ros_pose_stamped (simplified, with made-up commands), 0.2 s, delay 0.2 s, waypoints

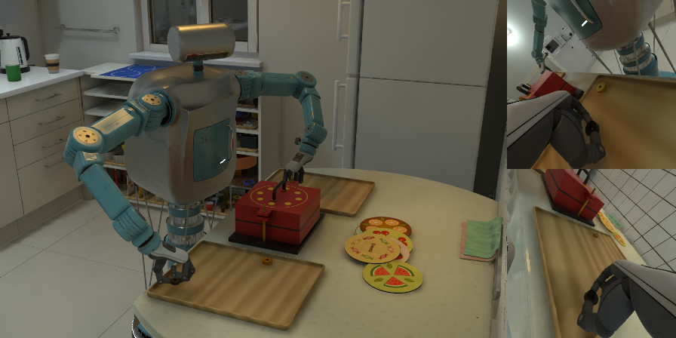R 427 -522 783, 0 -1 -100, 69 72 -1, 10, tips 18 29 106, 18 64 108, 6 44 63. L 344 227 787, 0 0 -100, 15 99 0, 10, tips 17 -29 107, 18 -63 108, 6 -44 63. Base. Camera 1369 -1509 1614, -53 77 -35, 82 57 -1
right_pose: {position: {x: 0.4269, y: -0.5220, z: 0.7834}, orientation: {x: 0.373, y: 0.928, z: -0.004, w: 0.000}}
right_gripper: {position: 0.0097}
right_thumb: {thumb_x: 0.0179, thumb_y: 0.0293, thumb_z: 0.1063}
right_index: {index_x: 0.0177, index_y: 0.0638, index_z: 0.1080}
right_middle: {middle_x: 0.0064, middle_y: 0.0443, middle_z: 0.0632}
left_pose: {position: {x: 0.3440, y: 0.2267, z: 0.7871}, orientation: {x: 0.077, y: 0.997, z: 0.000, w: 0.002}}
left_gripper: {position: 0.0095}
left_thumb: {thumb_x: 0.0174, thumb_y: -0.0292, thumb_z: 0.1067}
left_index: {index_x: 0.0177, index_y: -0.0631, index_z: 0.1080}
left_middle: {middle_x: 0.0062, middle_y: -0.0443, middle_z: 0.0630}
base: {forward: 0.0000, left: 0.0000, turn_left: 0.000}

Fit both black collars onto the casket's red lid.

right_pose: {position: {x: 0.4303, y: -0.5035, z: 0.8777}, orientation: {x: 0.374, y: 0.927, z: 0.001, w: -0.001}}
right_gripper: {position: 0.0000}
right_thumb: {thumb_x: 0.0181, thumb_y: 0.0314, thumb_z: 0.1049}
right_index: {index_x: 0.0186, index_y: 0.0587, index_z: 0.1058}
right_middle: {middle_x: 0.0064, middle_y: 0.0446, middle_z: 0.0630}
left_pose: {position: {x: 0.3543, y: 0.2085, z: 0.8891}, orientation: {x: 0.084, y: 0.997, z: 0.000, w: 0.003}}
left_gripper: {position: 0.0000}
left_thumb: {thumb_x: 0.0170, thumb_y: -0.0318, thumb_z: 0.1051}
left_index: {index_x: 0.0191, index_y: -0.0578, index_z: 0.1062}
left_middle: {middle_x: 0.0062, middle_y: -0.0446, middle_z: 0.0628}
base: {forward: -0.0001, left: -0.0001, turn_left: 0.000}
